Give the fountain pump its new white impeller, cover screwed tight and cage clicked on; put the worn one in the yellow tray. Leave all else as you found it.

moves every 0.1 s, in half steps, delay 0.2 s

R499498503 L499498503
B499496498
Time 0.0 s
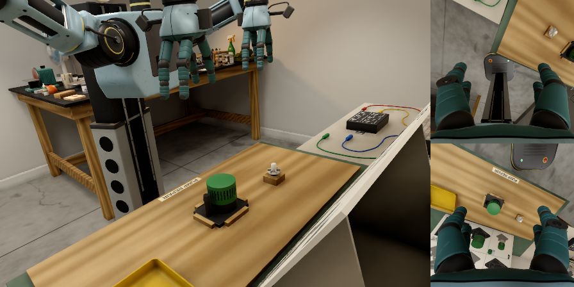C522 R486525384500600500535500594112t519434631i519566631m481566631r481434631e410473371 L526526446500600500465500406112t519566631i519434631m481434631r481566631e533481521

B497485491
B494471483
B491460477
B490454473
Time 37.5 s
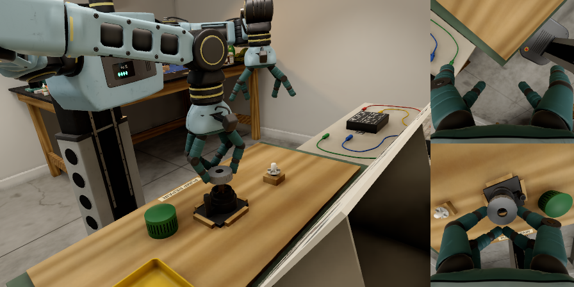C522 R494565374500600500411500454041t519472630i519528631m481507625r481493625e427493341 L528549448500600500400500505112t519583623i519418623m481461631r481538631e525509524

R496498505
R481498520
R459500538
R437502560
R422506575t500513497i501478494m500500499r500500499
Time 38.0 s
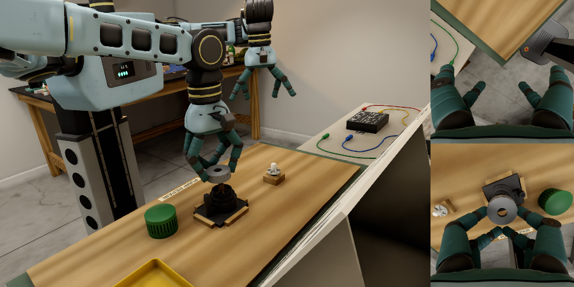C522 R492565376500600500411500455041t519472630i519528631m481507626r481493626e427493341 L528549448500600500400500505112t519583623i519418623m481461631r481538631e525509524

R425528571
R440554558e509514500
R462574535t500514497i501477493m500499500r500501500e517520502
R482578517t500515496i501475492m500497499r500503499
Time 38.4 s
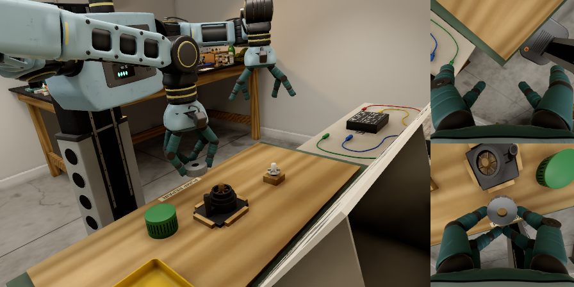C522 R481567387501600499411500454041t519472630i519528631m481507625r481493625e424493340 L528549448500600500400500505112t519583623i519418623m481461631r481538631e525509524

R494564506t500516495i501474491m500496498r500504498
R496546502t500516496i501474492
R496524502t500515496i501475492m500498499r500502499
Ri501475492
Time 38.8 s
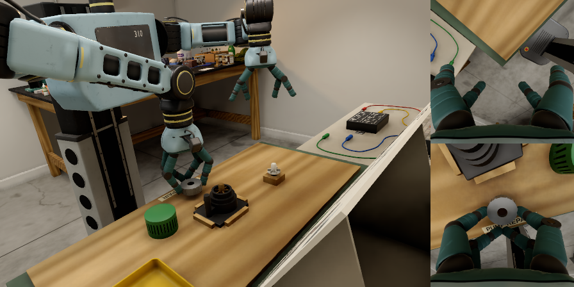C522 R477581391500600500411500455041t519472630i519528631m481507625r481493625e427497340 L528549448500600500400500505112t519583623i519418623m481461631r481538631e525509523

R498502501i501476493
Ri501476493
Ri501476493
Rt500511498i501482495m500499500r500501500
R498502501502502499500t500504499i500494499
R500502500502504499500t500499500i500501500m500501500r500499500
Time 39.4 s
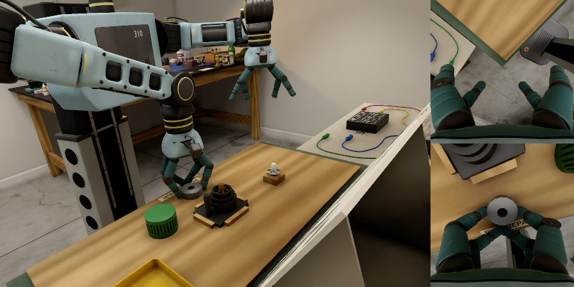C522 R476583391500600499411500454041t519472630i519529631m481507625r481493625e428498340 L528549448500600499400500505112t519583623i519418623m481461631r481538631e525509523

R500502500502506499500t500497500i500503500m500503500r500497500
R498498501501506502500t500496500i500505500m500505500r500495500
R498478501t500492500i500510500m500520504r500480504
R497456499500500500500t500492500i500510500m500521505r500479505
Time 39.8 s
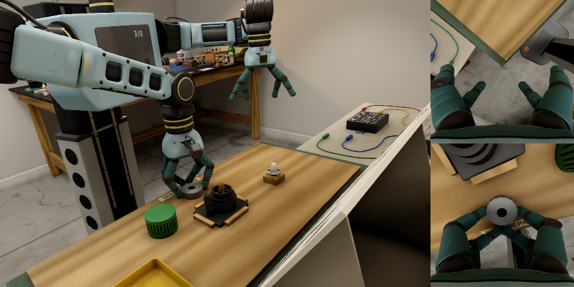C522 R477583391500600500410500456044t519470630i519529631m481508625r481492625e428498340 L528549448500600499400500505112t519583623i519418623m481461631r481538631e525509523

R499432498t500498500i500503500m500519504r500481504
R502420495500496500500t500503500i500498500m500512502r500488502
R522426477500496500500m500507501r500493501
R545442457t500502501m500504501r500496501
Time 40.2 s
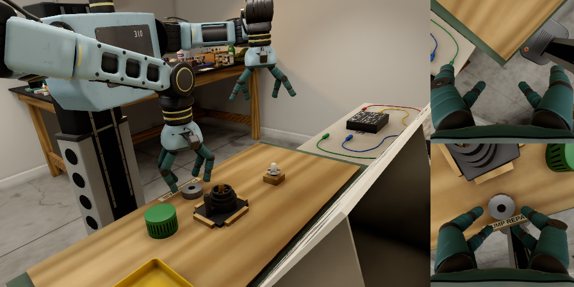C522 R477577391500600500410500457060t519462630i519538631m481527630r481473630e426496340 L528549448500600500400500505112t519583623i519418623m481461631r481538631e525509523

R564466438e507486505
R572484431500502500500
R566496437
R550500450
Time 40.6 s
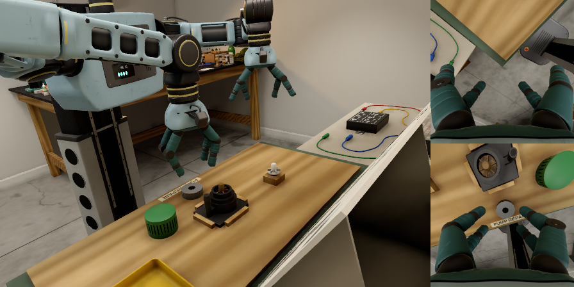C522 R482566386500600500411500455054t519465631i519535631m481534631r481466631e424493340 L528549448500600499400500505112t519583623i519418623m481461631r481538631e525509523

R529500470
hold
hold
R498500501
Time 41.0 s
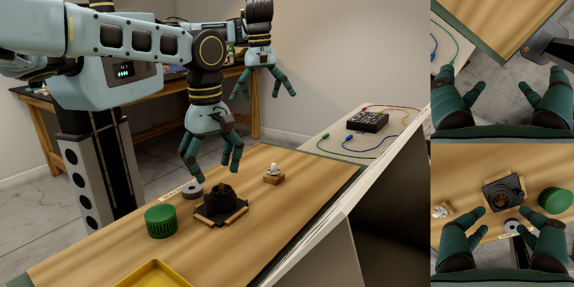C522 R493565375499600500410500456054t519465631i519535631m481534631r481466631e427493341 L528549448500600500400500505112t519583623i519418623m481461631r481538631e525508524

hold
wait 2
R498502501t500512499i500488500m500488500r500512500
R498506501
R498510501t500512500i500488500m500488500r500512500
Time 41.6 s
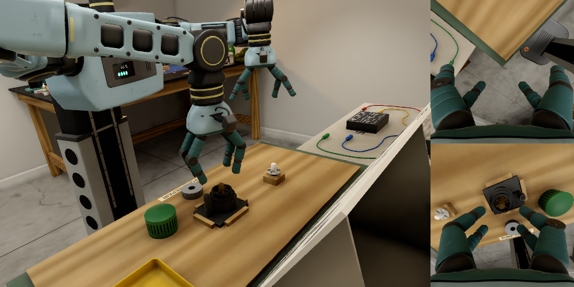C522 R494565374500600500410500456054t519465631i519535631m481534631r481466631e427493341 L528549448500600500400500505112t519583623i519418623m481461631r481538631e525508524

R498510501t500505500i500490500m500495500r500505500
R498510501t500504500i500495500m500495500r500505500
R498510501t500504500i500496500m500495500r500505500
R498510501t500509497i500489496m500487496r500513496
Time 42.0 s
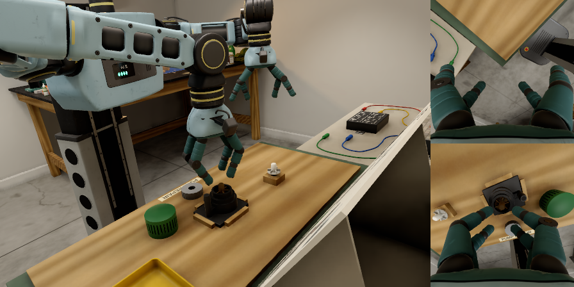C522 R494567374500600500410500456030t519478631i519524631m481523631r481477631e427493341 L528549448500600500400500505112t519583623i519418623m481461631r481538631e525508524

R498510501t500502500i500498500m500498500r500502500
R498508501t500509497i500486495m500486495r500514495
R498510501t500497502i500503502m500504502r500496502
R498510501
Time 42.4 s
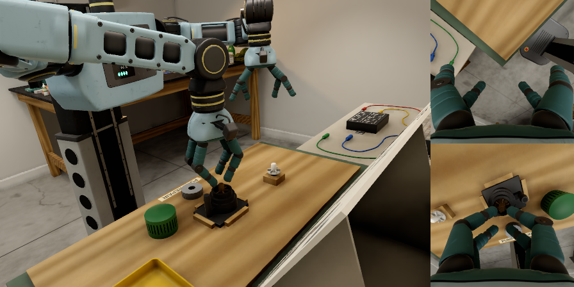C522 R494569374500600500410500456013t519485630i519514629m481514630r481486630e428494341 L528549448500600500400500505112t519583623i519418623m481461631r481538631e525508524

R498510501t500495502
hold
Rm500501500r500499500
Ri500501500
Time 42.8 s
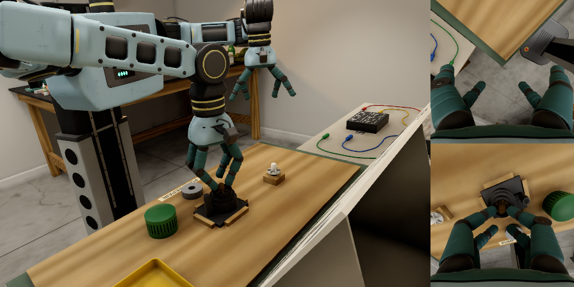C522 R494571374500600500410500456016t519483631i519515630m481515631r481485631e428495341 L528549448500600500400500505112t519583623i519418623m481461631r481538631e525508524

hold
Rt500499500
hold
hold
R498500501
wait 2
Rt500505500i500495500m500495500r500505500
hold
Rt500505500i500495500m500495500r500505500
Rt500505500i500495500m500495500r500505500
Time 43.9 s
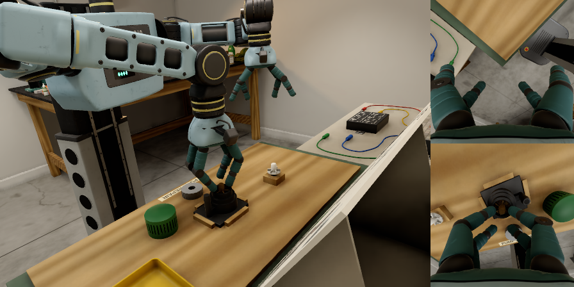C522 R494571374500600500410500456018t519483631i519517631m481516631r481484631e428495341 L528549448500600500400500505112t519583623i519418623m481461631r481538631e525508524

Rt500501500i500499500m500495500r500505500
Rm500495500r500505500
R498500501t500499500m500495500r500505500
Rt500502499i500497499m500499499r500501499
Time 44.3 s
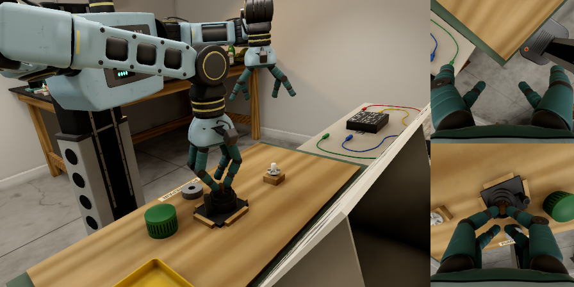C522 R494571374500600500410500456009t519488632i519513632m481510631r481490631e428495341 L528549448500600500400500505112t519583623i519418623m481461631r481538631e525508524

Rt500506498i500492497m500495497r500505497
Rt500507497i500490496m500493496r500507496
R498494501
R498484501t500506498
